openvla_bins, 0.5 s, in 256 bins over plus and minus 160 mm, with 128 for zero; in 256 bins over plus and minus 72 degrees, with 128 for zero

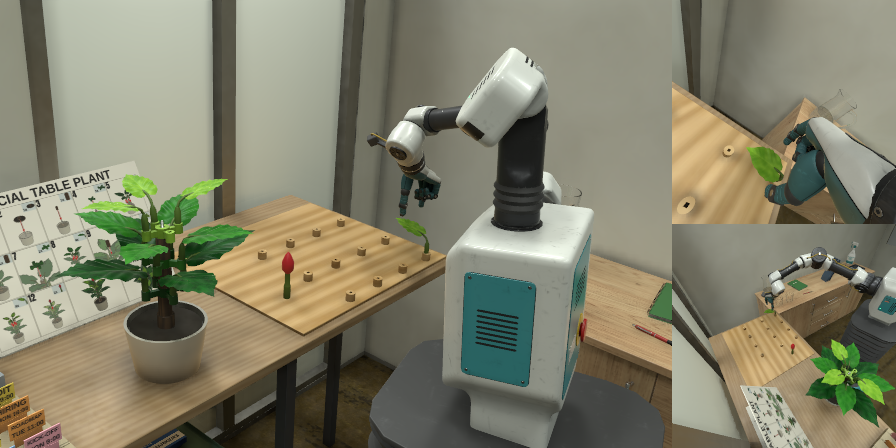R 192 -44 1834, -10 90 42, 64 -27 72, 44, tips 15 6 124, 15 87 126, 6 43 74, -10 40 66, -21 39 60. Base. Camera 823, 6 -91 -40

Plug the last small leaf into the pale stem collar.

129 144 137 128 129 128 119 128 128 128 128 128 128 128 128 128 128 128 128 128 128 128 128 128 128
